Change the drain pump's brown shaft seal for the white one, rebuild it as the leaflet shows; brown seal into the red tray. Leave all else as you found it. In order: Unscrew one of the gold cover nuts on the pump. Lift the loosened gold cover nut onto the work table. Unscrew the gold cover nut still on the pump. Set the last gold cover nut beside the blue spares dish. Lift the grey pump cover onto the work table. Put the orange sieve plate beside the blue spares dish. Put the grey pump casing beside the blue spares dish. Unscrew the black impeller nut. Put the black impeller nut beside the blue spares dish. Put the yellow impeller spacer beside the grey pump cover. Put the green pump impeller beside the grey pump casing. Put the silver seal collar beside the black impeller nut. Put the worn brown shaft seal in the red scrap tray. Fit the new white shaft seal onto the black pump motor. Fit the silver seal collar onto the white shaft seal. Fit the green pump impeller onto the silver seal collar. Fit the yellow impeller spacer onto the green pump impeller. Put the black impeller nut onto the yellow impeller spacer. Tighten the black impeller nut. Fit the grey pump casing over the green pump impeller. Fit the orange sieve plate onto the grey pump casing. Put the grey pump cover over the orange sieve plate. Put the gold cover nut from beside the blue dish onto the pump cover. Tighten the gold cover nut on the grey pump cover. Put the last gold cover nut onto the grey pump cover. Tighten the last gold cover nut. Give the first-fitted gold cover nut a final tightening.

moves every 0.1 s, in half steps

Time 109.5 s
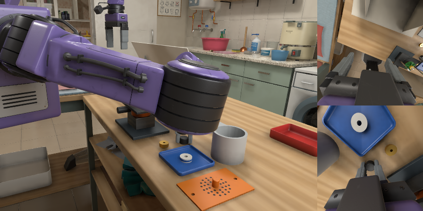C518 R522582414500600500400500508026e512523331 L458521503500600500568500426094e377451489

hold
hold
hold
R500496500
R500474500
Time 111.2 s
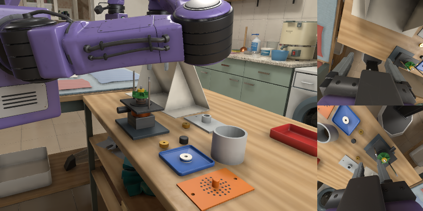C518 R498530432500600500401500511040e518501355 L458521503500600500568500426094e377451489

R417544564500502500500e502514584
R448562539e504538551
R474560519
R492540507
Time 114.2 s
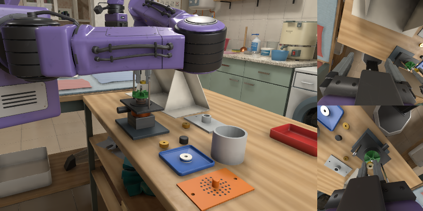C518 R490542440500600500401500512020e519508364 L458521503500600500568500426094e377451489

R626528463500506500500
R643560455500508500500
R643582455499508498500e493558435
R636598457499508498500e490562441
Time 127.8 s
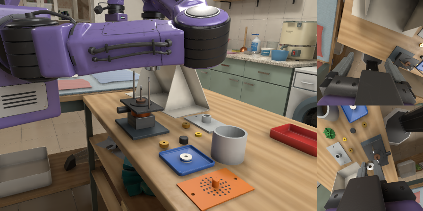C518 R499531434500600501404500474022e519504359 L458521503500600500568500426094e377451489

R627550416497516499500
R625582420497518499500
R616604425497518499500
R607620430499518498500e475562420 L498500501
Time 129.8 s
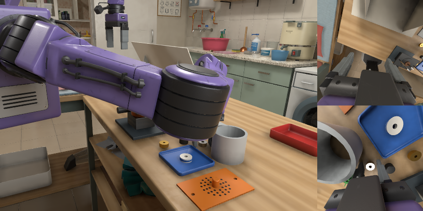C518 R535583410500600500400500495038e511525330 L458521503500600500568500426094e377451489

hold
R498494501
R498474501
R498444501
R493404504500498500500
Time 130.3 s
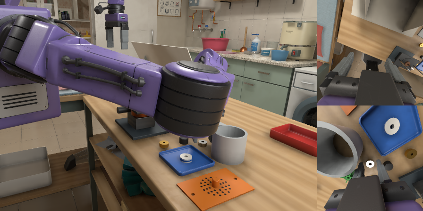C518 R535578410500600500400500495038e512523329 L458521503500600500568500426094e377451489

R483372510500496500500
R465356523500494500500
R448352534498492501500e520468539
R429360545498490501500
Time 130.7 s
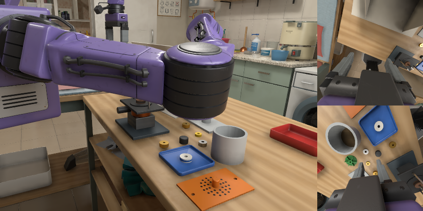C518 R529555414500600500400500491038e513518332 L458521503500600500568500426094e377451489

R418370554498488501512
R404384562498488501500
R392398569500488500500
R380418576500490500500
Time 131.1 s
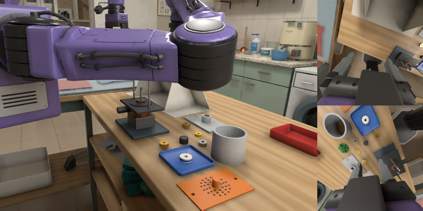C518 R514536424500600500401501485050e517510343 L458521503500600500568500426094e377451489

R374442581500490500500e513454603
R372484582498490501500
R381524577499490503500
R406568561501492502500
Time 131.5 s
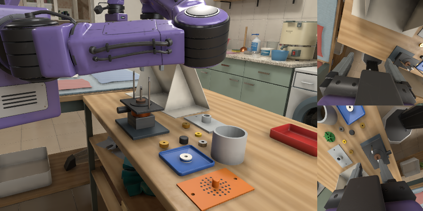C518 R494533437501600499402500479050e519504360 L458521503500600500568500426094e377451489

R435596539501494502500
R464594521e500568525 Le498500501
R484576509
R495546503 L500500500
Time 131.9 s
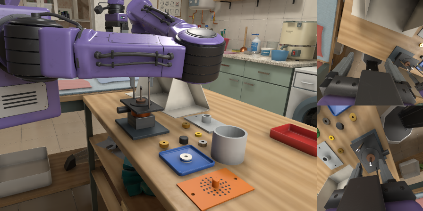C518 R487547441500600499403500478050e519513366 L458521503500600500568500426094e377451489

hold
R498508501
hold
R500500500500498500500
hold
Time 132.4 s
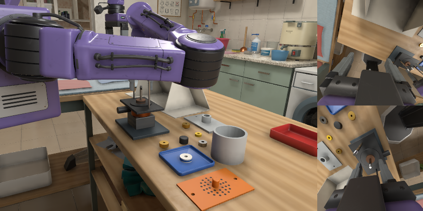C518 R487549441500600500403500477050e519515366 L458521503500600500568500426094e377451489

hold
hold
R500518500500492500500
R500536500500484500500
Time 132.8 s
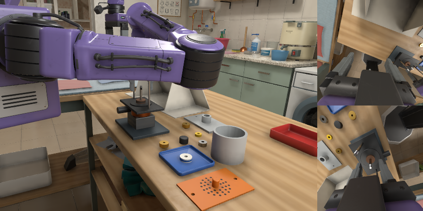C518 R487550441500600500403500475050e519516366 L458521503500600500568500426094e377451489

R499548498500484500500
R499548498500488500500
R499540498
R499530498
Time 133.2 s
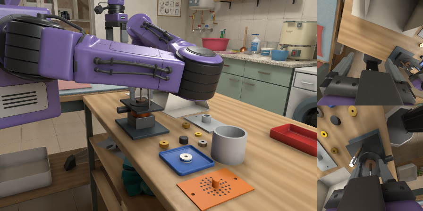C518 R487558441500600500405500468050e519521365 L458521503500600500568500426094e377451489

R500518500
hold
hold
hold
hold
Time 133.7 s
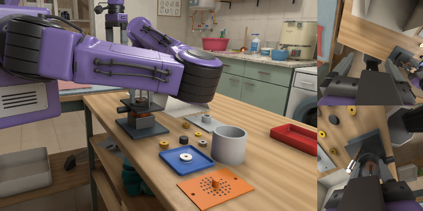C518 R487560441500600500405500468050e518523365 L458521503500600500568500426094e377451489

R498500501500500500460
R498500501500500500460
R500500500500500500470
hold
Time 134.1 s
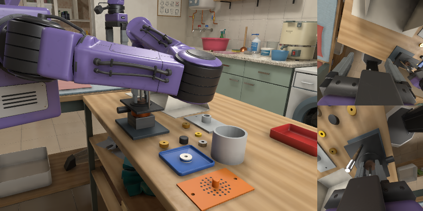C518 R487560441500600500405500468030e518523365 L458521503500600500568500426094e377451489

R500486500
R500462500
R500432500e505458509
R500408500e505440509
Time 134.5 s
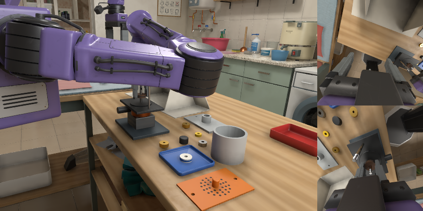C518 R487553441500600500405500468030e519519366 L458521503500600500568500426094e377451489

R500398500e504434511
R500396500e501428506
R519410496500504500500e499440498
R551430489500510500500
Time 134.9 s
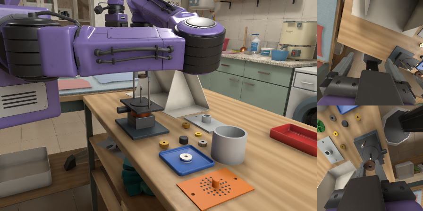C518 R489537440500600500405500469030e519508367 L458521503500600500568500426094e377451489

R591456482500520500500
R626480474500534500500
R649498470500546500500
R660510466500554500500
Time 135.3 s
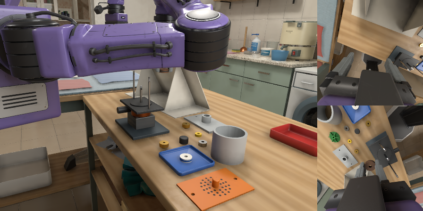C518 R509533437499600500401499488030e519506359 L458521503500600500568500426094e377451489

R661516468499560498500e500516463
R661522468499562498500
R661526468501566495500
R663530467505566488500
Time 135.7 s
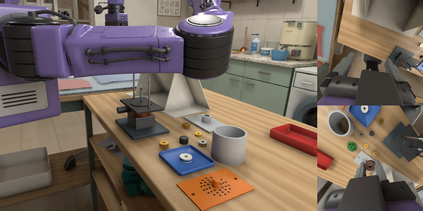C518 R535536432500600500403500523030e519508354 L458521503500600500568500426094e377450489

R666532468510568481500
R667532469513568474500e499532489 Le500502500
R667534469518568471500
R666538472522566469500
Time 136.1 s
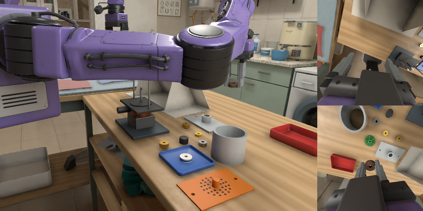C518 R562542427513599505419507558030e519512352 L458521503500600500568500426094e377451489

R667540474523566468500
R665544475526562469500e499528507
R664546473529560470500e501526513
R662550472530556472500e500524521
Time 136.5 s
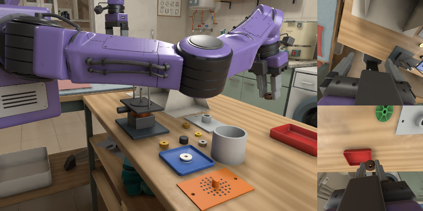C518 R589549422530595511446507584030e519516354 L458521503500600500568500426094e377451489

R654556475530548472500e502522529
R639562478526538473500e499524535
R607562482519526477500
R567558489512516484500
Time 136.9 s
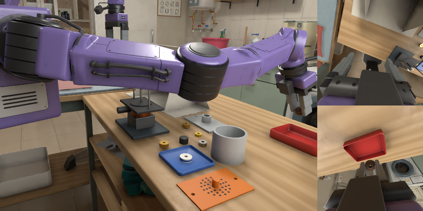C518 R610559418544588516465501594029e519519359 L458521503500600500568500426094e377451489

R532544496
R512526500
hold
hold
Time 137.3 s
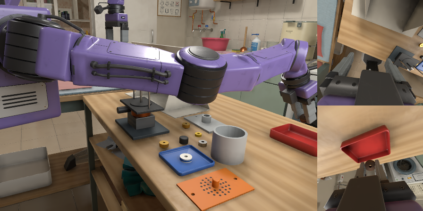C518 R613563418547587516467500595029e519521361 L458521503500600500568500426094e377451489

hold
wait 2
R484524493499500505500
R472550488496500514500
R471574486495500515500
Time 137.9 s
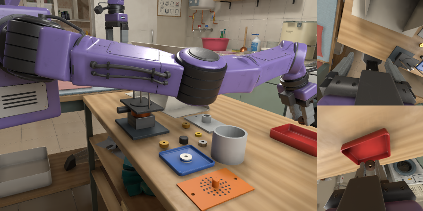C518 R611566417545588515467500594029e519522360 L458521503500600500568500426094e377451489

R482582492496500514500
R491572496
R496556498e494526510
R499532498e496520505 L500500500
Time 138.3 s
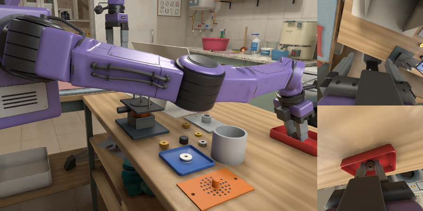C518 R609578416540591514467500594029e518525361 L458521503500600500568500426094e377451489

R500514500e498510504
R500504500
hold
hold
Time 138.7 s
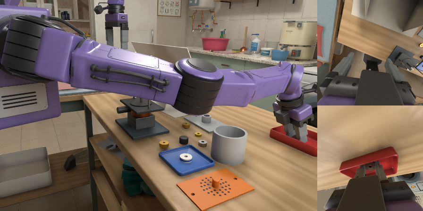C518 R609580416540591514467500594029e518527361 L458521503500600500568500426094e377451489

hold
R500500500500500500515
hold
hold
